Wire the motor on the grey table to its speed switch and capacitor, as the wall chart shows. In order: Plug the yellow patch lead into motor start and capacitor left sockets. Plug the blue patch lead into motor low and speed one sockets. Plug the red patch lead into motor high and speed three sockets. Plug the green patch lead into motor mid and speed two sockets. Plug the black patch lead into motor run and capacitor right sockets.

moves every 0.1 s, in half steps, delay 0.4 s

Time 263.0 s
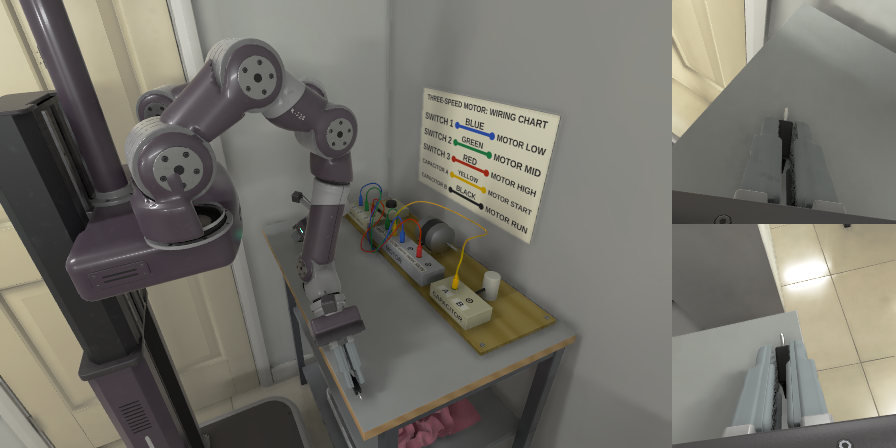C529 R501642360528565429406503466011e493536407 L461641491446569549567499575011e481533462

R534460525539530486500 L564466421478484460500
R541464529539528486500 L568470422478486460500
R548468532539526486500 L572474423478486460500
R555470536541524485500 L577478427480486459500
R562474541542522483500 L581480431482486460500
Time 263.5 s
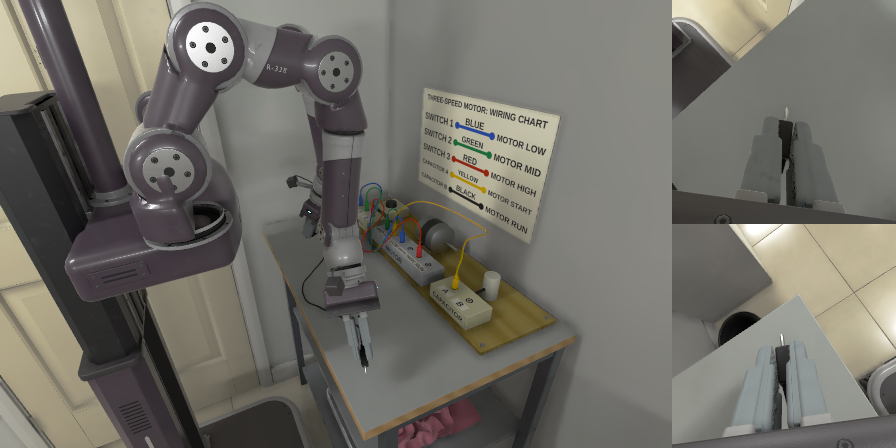C529 R506629364514584448401517500011e495511394 L473628471467592522549497587011e475507458

R569478545544520484500 L585482434482486460500
R576482550545516486500 L589484440482488460500
R581486554546514489500 L593488446487486459500
R584492557546512491500 L598492456487482459500
R583498559546508491500 L601496466489482460500
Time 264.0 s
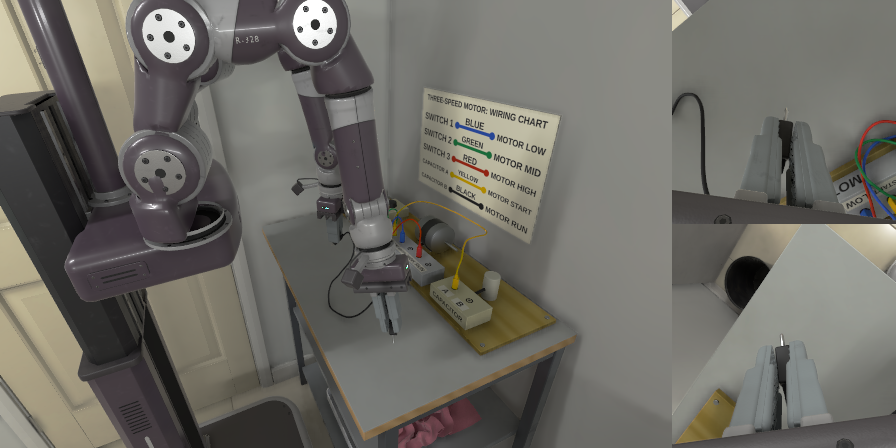C529 R520621374518596479408524532011e492498383 L494621451501600503536497593011e470498451

R581506558543504492500e536546483 L603504479491480461500e510520491
R579514560543502492500 L601512497492476463500
R574526560542500494500 L597524515495476466500
R567534557538498494500 L587532529495480471500
R551536548525496494500 L567532532497486480500
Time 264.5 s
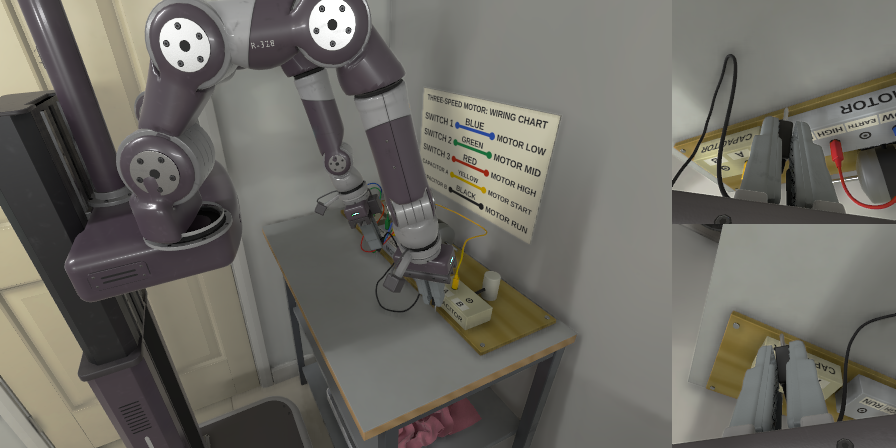C529 R543618388527595518416514553011e499500377 L520619437537593494521498598011e471502446

R534532535513496494500 L546530527498490487500
R516522521 L525520519
R505514510501498496500 L509510512499498496500
R500506506 L501504504
R497502503 L499500502
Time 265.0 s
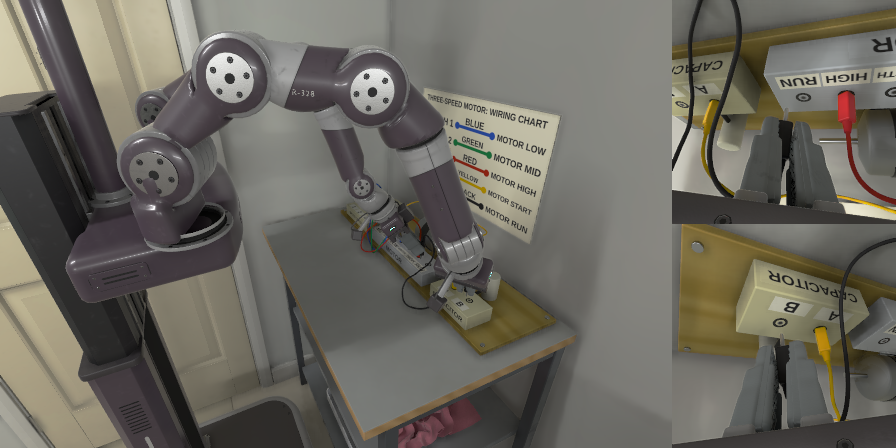C529 R563626403531582549416499555011e510518374 L545627441561579499502500600011e478518447

R497500501498500499500
hold
hold
R494502504 L500504506
R493508508 L501508509
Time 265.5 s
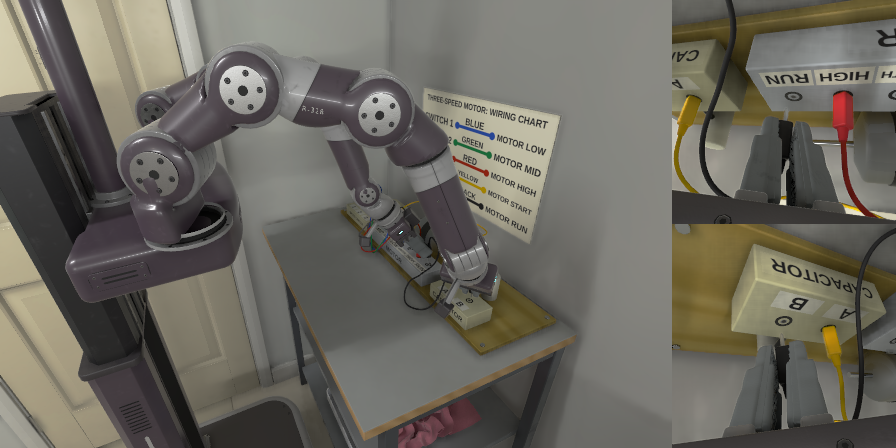C529 R566629406532580551415500553011e511524375 L549630443564577500499500600011e480524448

R495512507 L500510506
R497512503 L497512503
R497512501 L497512501
R498510499 L497512501
R498510499 L496512501
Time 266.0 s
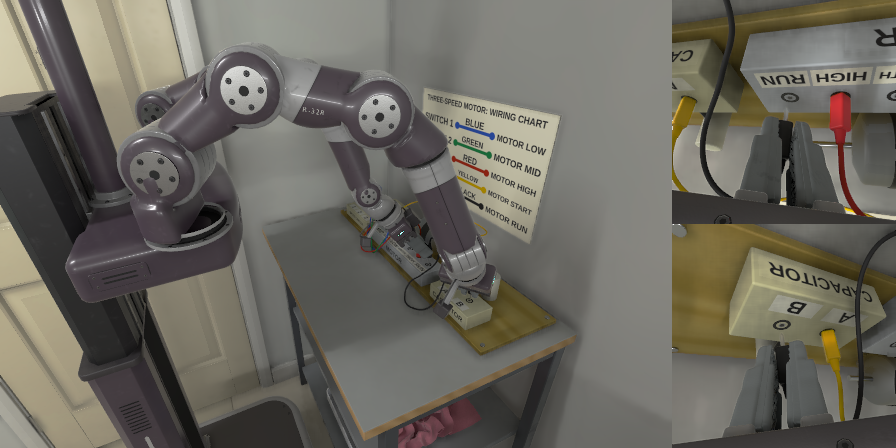C529 R566631407532580551415500553011e511525376 L550631444564577500499500600011e480525449

R496512501 L496514501
L497510501
R497504501
L497502501
hold
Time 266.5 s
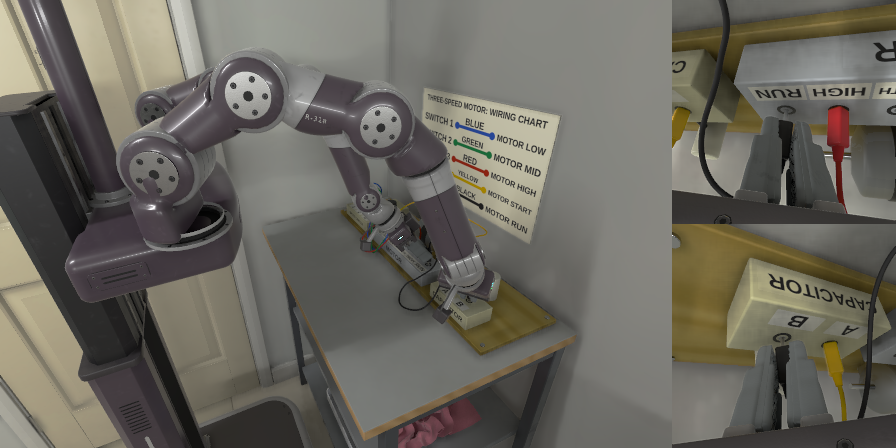C529 R566634407532580551415500553011e512528376 L550634445564577500499500600011e480528449

hold
R497512501497500501500 L497510501
R497520501 L499520502501500504500
R497526501495500502500 L499526502500500506500
R497528501494500504500 L499528502
L497526501
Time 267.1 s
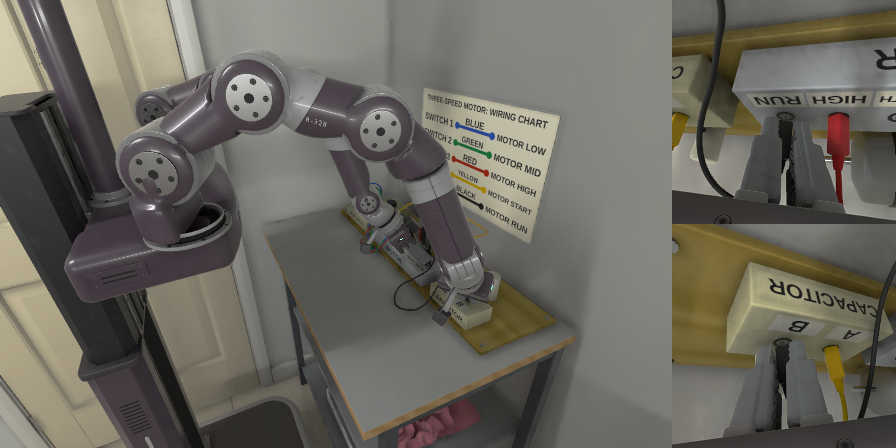C529 R566635407532580551415500553011e512529376 L550635445564577500499500600011e480529449

hold
L497524501499500508500
hold
hold
R496508501497500501500 L497508503499500504500
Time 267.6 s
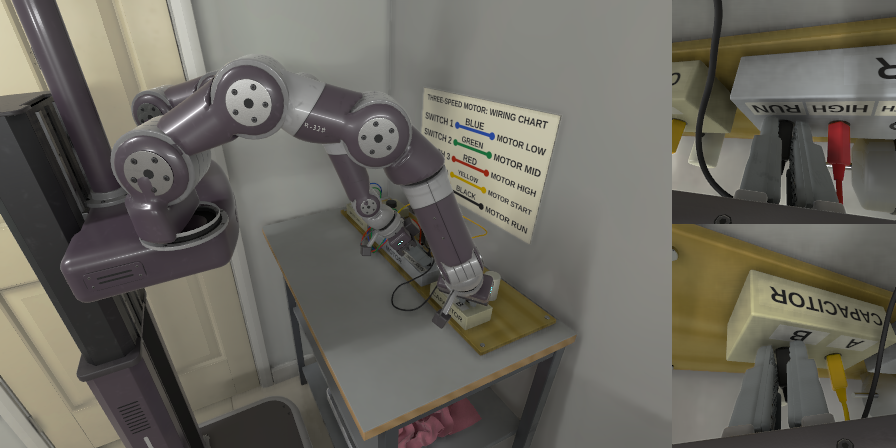C529 R566637407533580550415501553012e513532376 L550637445565576501499500600012e481532449

R496498501500500500500 L495498502499500502500
R496496501 L496496501500500500500
hold
hold
L497496501
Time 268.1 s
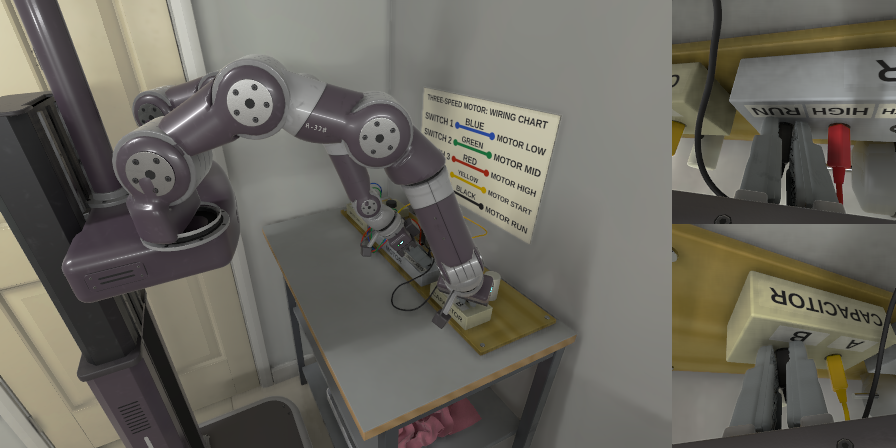C529 R566637407532580551415501553011e512531376 L550638445564577500499500600011e481532449

R497498501500500500511 L497498501500500500511
hold
hold
L499498502
R497496501 L496496501
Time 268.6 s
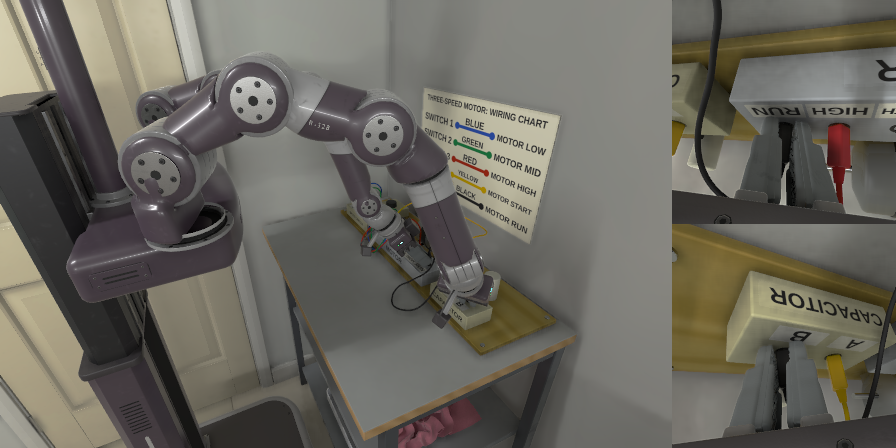C529 R566637407532580551415500553011e512530376 L550638445564577500499500600011e481531449

R493488495 L480484497501500504500
R486478486 L462468495502502507500
R480468478 L441454494501504509500
R475460474 L425446495502504511500
R474458472 L419444501503504510500
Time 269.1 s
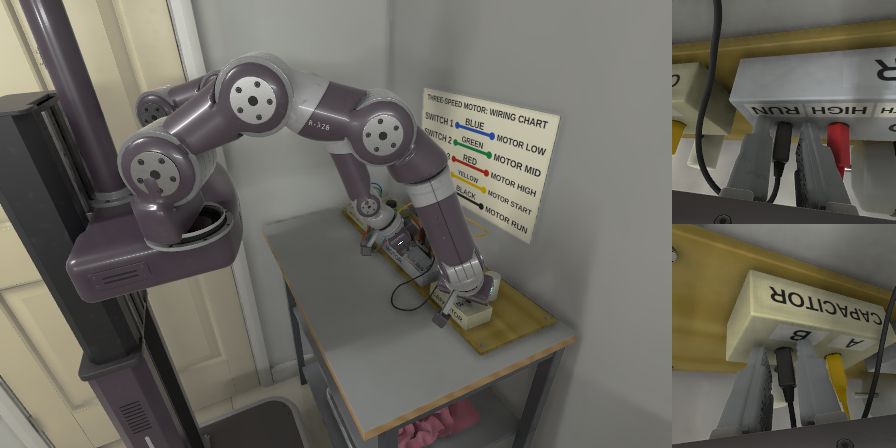C529 R566637407532580551415500553022e512530376 L549637445563577501499500600022e481531449

R472462471 L414446510502502505500
R469464472 L413452524504500501500
R465464473500500500540 L416462540504498499540
R463466472500500500540 L420476559503492499540
R461470472500498500540 L427488574501488498540
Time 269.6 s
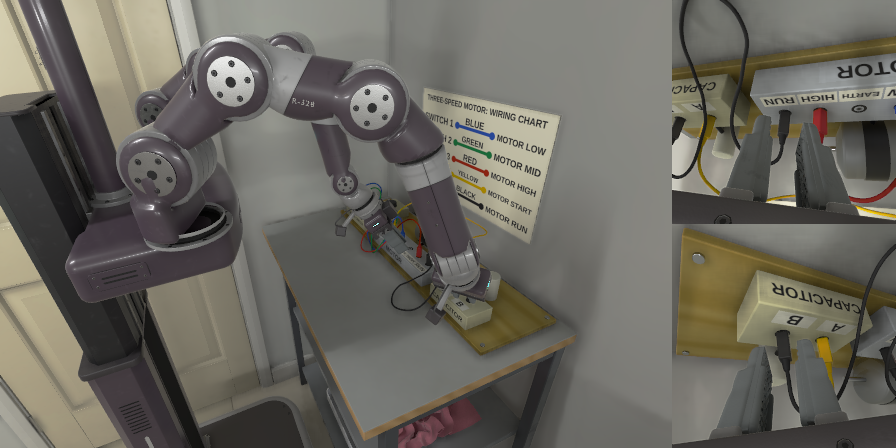C529 R561627400533580551416500554022e509521372 L531623444558582500502498600022e476512447

R459474473499498502518 L438498584499482496517
R456478474 L449506590498478495500
R455482476500500500500 L457512591498478493500
R459486479 L464510585499478491500
R465490484 L470506566498480493500
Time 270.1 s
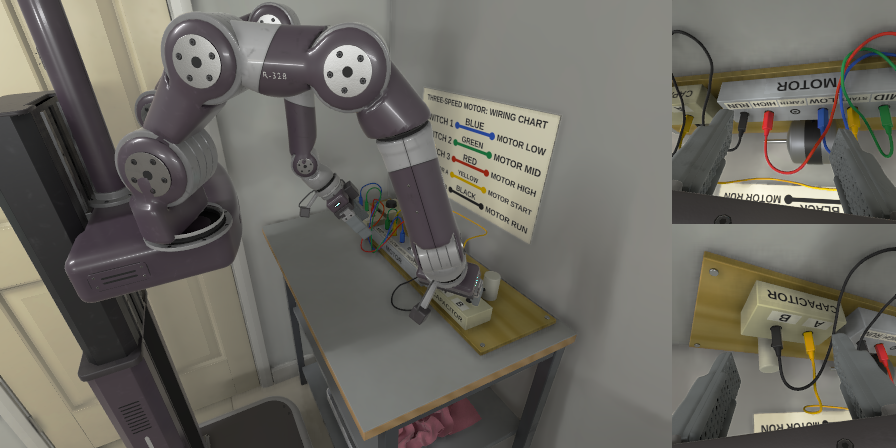C529 R551618392533580551415501553080e504510366 L511616458559581505496496600080e470500454

R475494487 L478504545498486495500
L488502523499492496500
hold
R497498501
hold
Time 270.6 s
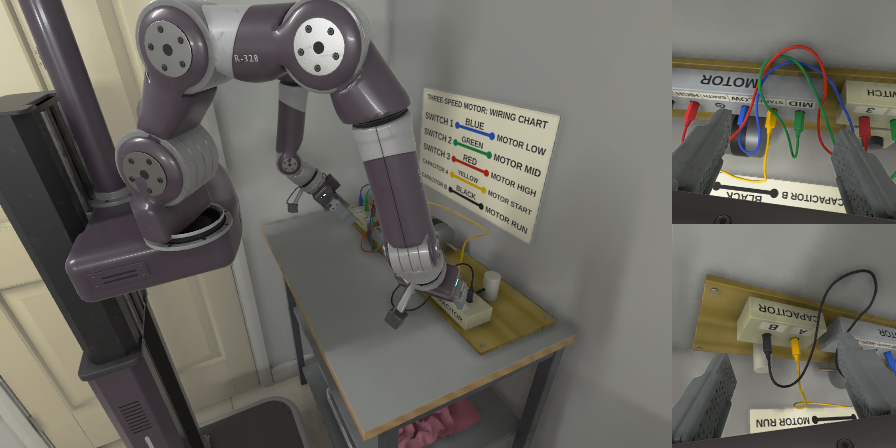C529 R541614386533580551415501553080e498504362 L501618479562577515477500597079e470504470

L497498501
hold
hold
hold
hold
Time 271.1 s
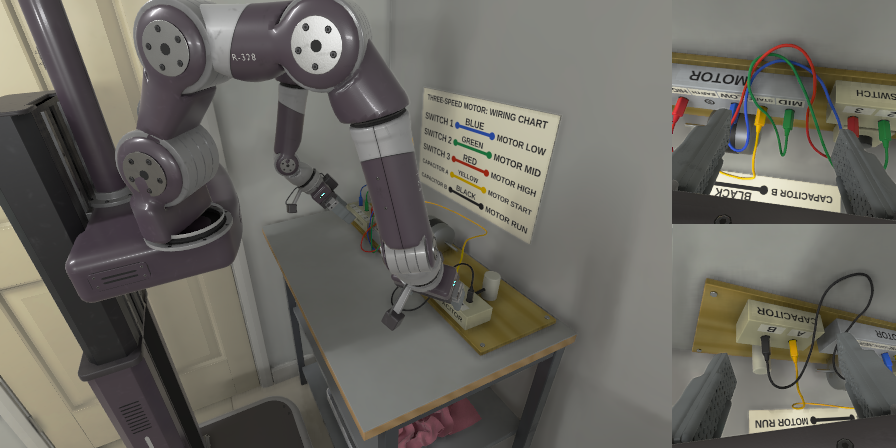C529 R540614386532580551415500553080e497503361 L500618480562576516475500597079e470505472

hold
hold
hold
hold
hold
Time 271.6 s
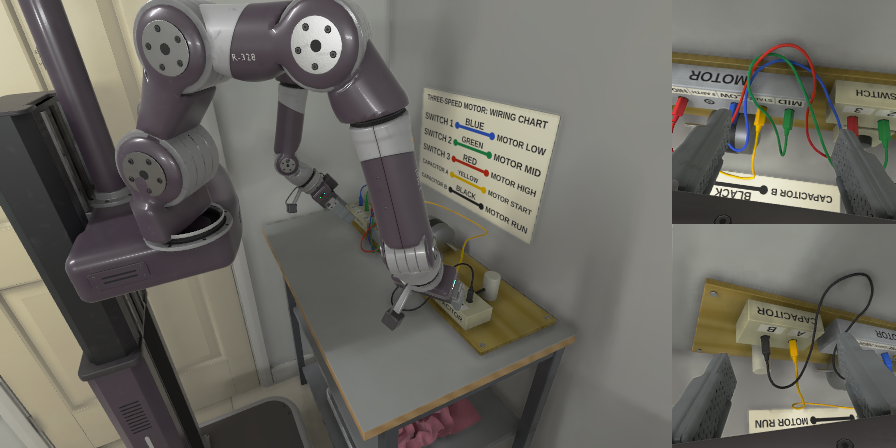C529 R540614386532580551415500553080e497503361 L500618480562576516475500597079e470505472

done
